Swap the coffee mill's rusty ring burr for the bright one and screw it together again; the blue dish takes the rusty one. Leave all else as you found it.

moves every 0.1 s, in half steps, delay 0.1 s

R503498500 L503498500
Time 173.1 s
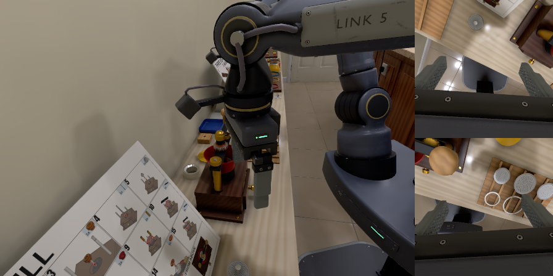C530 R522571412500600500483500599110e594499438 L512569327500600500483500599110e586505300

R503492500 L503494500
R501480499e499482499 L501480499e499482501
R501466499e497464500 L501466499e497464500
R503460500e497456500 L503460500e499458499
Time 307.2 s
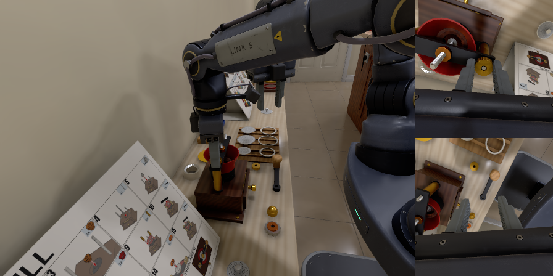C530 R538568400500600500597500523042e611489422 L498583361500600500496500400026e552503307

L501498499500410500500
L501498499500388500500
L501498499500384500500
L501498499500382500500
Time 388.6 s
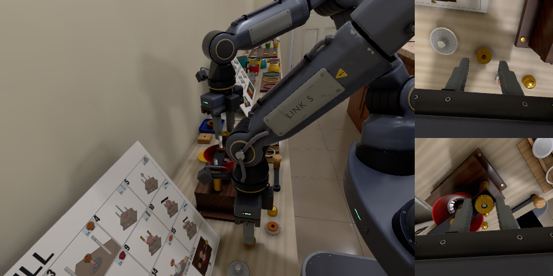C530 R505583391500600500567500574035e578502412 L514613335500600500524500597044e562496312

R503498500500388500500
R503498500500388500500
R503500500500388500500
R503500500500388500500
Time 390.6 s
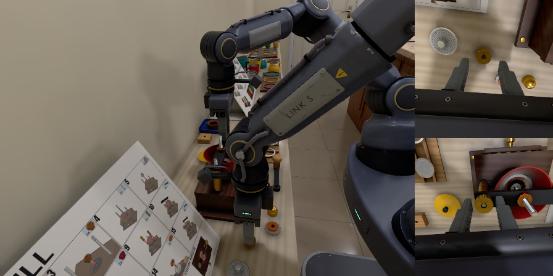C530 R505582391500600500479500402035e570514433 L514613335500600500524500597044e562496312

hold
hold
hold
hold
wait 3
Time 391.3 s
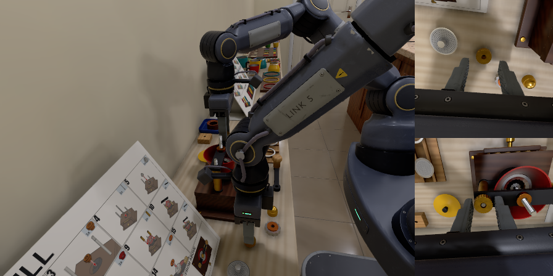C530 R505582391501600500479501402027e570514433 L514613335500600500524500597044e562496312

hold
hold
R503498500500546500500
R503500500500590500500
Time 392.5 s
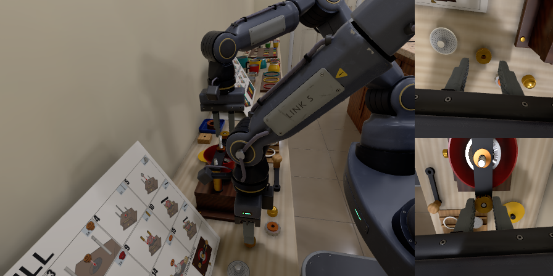C530 R506582391500600499404500527026e574508426 L514613335500600500524500597044e562496312

R501500499500614500500
R501500499500612500500
R501500499500612500500
R500500500500614500500
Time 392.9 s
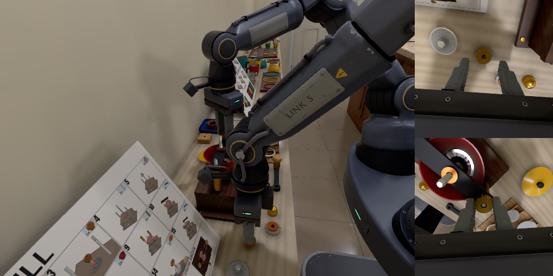C530 R506583391500600500445500583026e576505421 L514613335500600500524500597044e562497312

R500500500500614500500
R500500500500614500500
R500500500500616500500
R500500500500612500500e502496480
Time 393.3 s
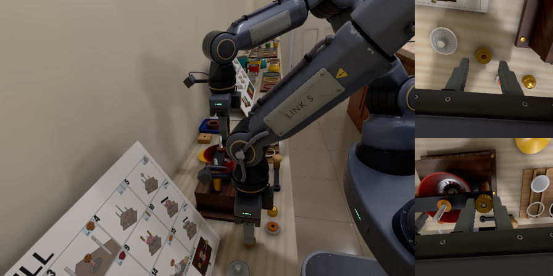C530 R506583391500600500533500594026e577503416 L514613335500600500524500597044e562497312

R500500500500614500500
R500500500500614500500
R500500500500614500500
R500500500500614500500
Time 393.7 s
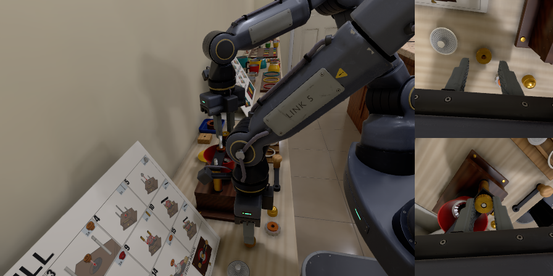C530 R506583390500600500592500540026e578502411 L514613335500600500524500597044e562496312

R501500501500612500500
R501500501500614500500
R501500501500614500500
R501500501500608500510
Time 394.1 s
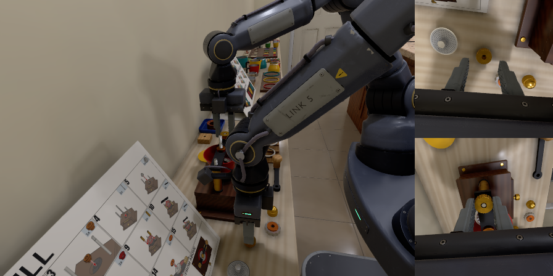C530 R505583390500600500592500460026e579501405 L514613335500600500524500597044e562496312

R501498501500566500509
R501498501500526500500
hold
hold
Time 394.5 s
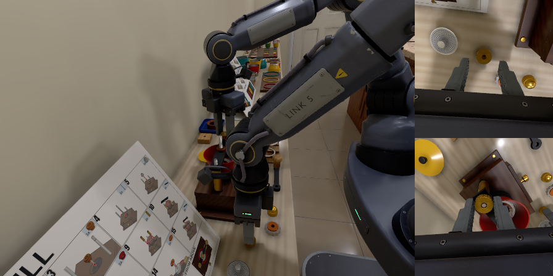C530 R505583391500600500569500427034e580501400 L514613335500600500524500597044e562496312

R503500500
R503500500500492500500
R503498500500454500500
R501498501500414500500
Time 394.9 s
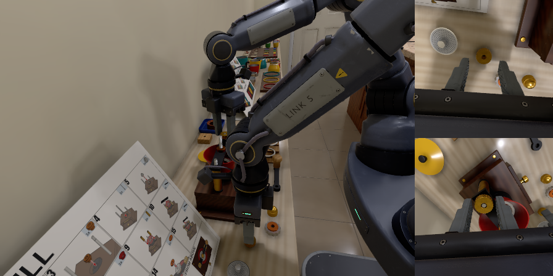C530 R505583391500600500572500431035e580501401 L514613335500600500524500597044e562496312

R501498501500390500500
R503500500500386500500
R503498500500386500500
R503498500500386500500
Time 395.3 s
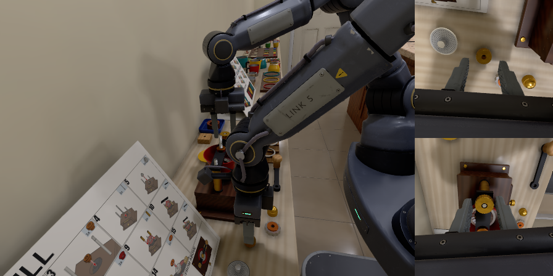C530 R505583390500600500600500501035e579501406 L514613335500600500524500597044e562496312

R501498501500386500500
R503500500500386500500
R503498500500388500500
R503498500500388500500
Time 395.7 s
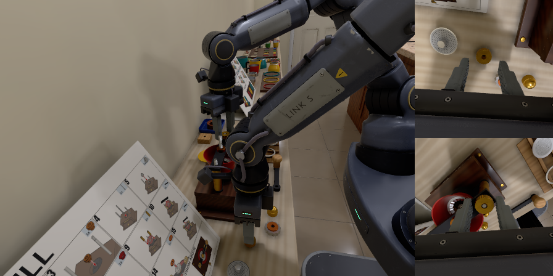C530 R505583391500600500575500567035e578502412 L514613335500600500524500597044e562496312

R501498501500388500500
R501500501500386500500
R503500500500384500500
R503500500500386500500
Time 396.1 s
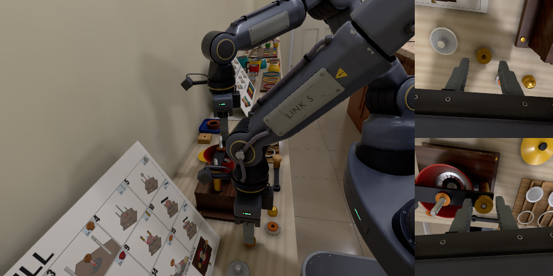C530 R505583391500600500503500600035e577504417 L514613335500600500524500597044e562496312

R503498500500388500500
R501498499500386500500e488516529
R501498499500386500500
R501500501500386500500
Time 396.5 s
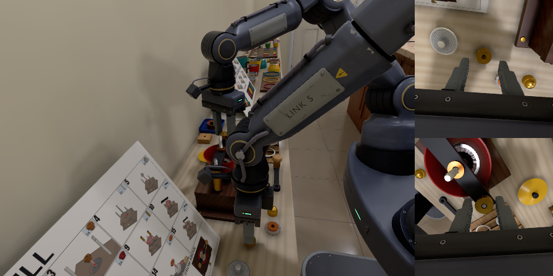C530 R505583390500600500423500564035e575506422 L514613335500600500524500597044e562496312

R503500500500384500500
R503500500500386500500
R503498500500384500500
R501498501500388500500
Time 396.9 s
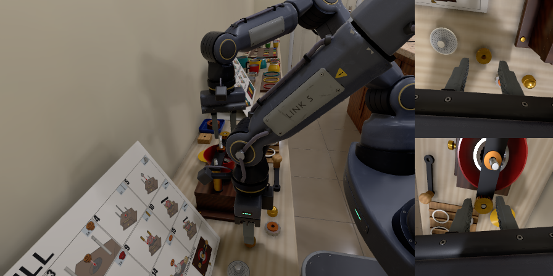C530 R505583391500600500401500487035e573509427 L514613335500600500524500597044e562496312

R501498501500386500500
R503500500500386500500
R503500500500388500500
R503498500500394500500
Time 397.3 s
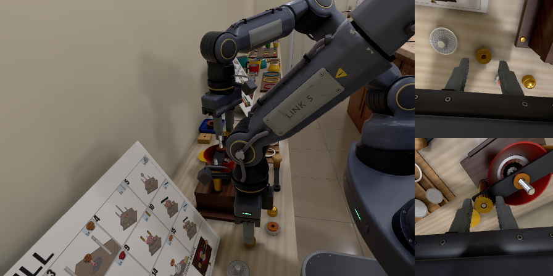C530 R505583391500600500442500418035e571512431 L514613335500600500524500597044e562496312

R501498499500432500500
R501498499500472500500
hold
R503498500499500501482
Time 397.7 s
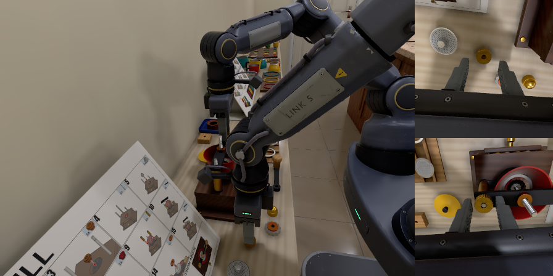C530 R505583391500600501479501402035e570514433 L514613335500600500524500597044e562496312

hold
hold
hold
hold
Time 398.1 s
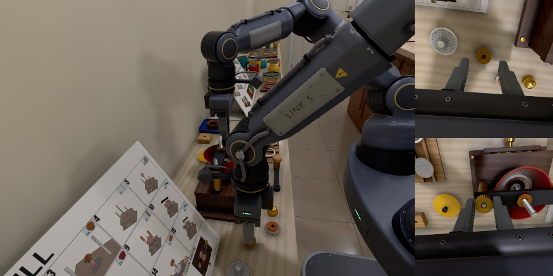C530 R506583391500600500479500402027e571514434 L514613335500600500524500597044e562496312

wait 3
R500500500500546500500
R500500500500592500500
R500500500500612500500e503490484
R500500500500614500500
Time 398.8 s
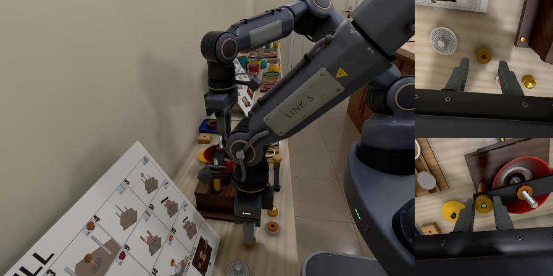C530 R506583391500600500450500413027e571513432 L514613335500600500524500597044e562496312

R500500500500614500500
R500500500500612500500
R500500500500614500500
R500500500500614500500
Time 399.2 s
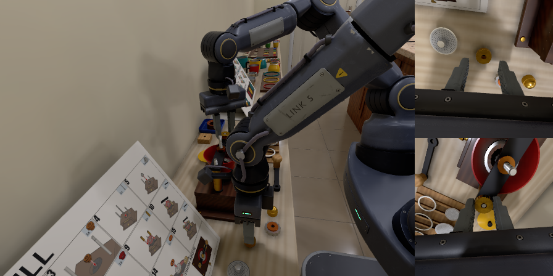C530 R506583391500600500403500476027e573510429 L514613335500600500524500597044e562496312

R500500500500616500500
R500500500500614500500
R500500500500614500500
R500500500500614500500
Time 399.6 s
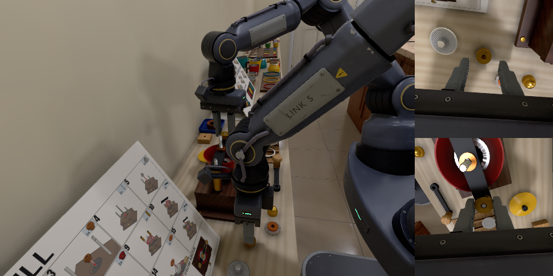C530 R506583391500600500411500546027e575507424 L514613335500600500524500597044e562496312

R500500500500614500500
R500500500500614500500
R500500500500614500500
R500500500500614500500
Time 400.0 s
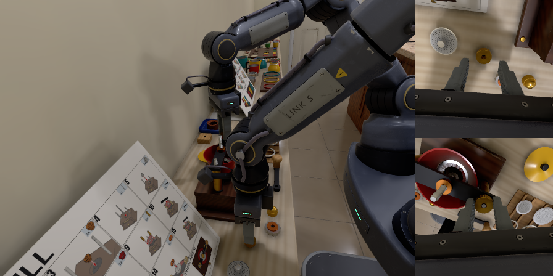C530 R506583391500600500482500598027e576504419 L514613335500600500524500597044e562496312

R500500500500614500500
R500500500500616500500
R500500500500616500500
R500500500501616501500e504496477
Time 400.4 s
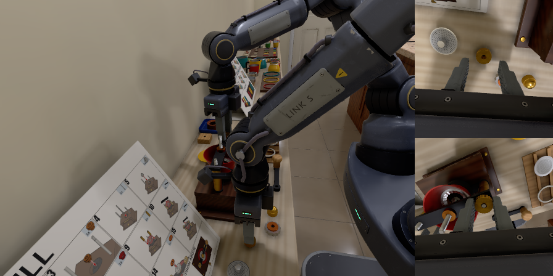C530 R506583391500600500559500580027e577503413 L514613335500600500524500597044e562496312

R500500500501612501500
R500500500500614500500
R500500500500614500500
R500500500500616500500
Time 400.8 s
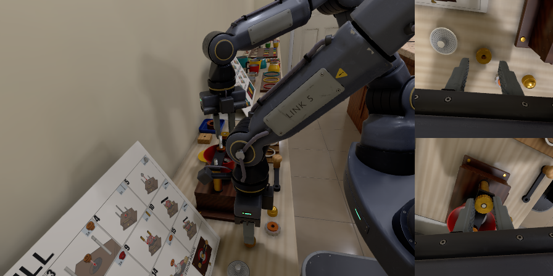C530 R506583391500600500599500512027e579502408 L514613335500600500524500597044e562496312

R500500500500614500500
R500500500500606500510
R500500500500570500508
hold
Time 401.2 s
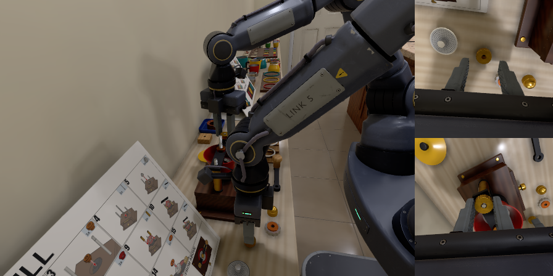C530 R506583391500600500577500436027e580501402 L514613335500600500524500597044e562496312

hold
R504498501500492500500
R504498501501454501500
R503498500501414501500
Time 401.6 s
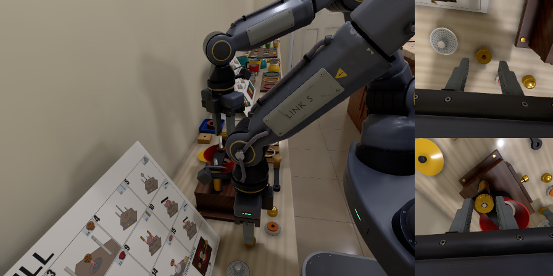C530 R505583391500600500571500429035e580501401 L514613335500600500524500597044e562496312

R503498500500392500500
R501498501500388500500
R501500501500386500500
R503500500500386500500
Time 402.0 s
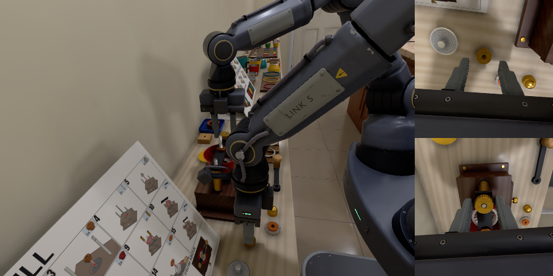C530 R505583391500600500598500481035e579501406 L514613335500600500524500597044e562496312

R503498500500386500500
R503498500500386500500
R501498501500386500500
R503498500500388500500
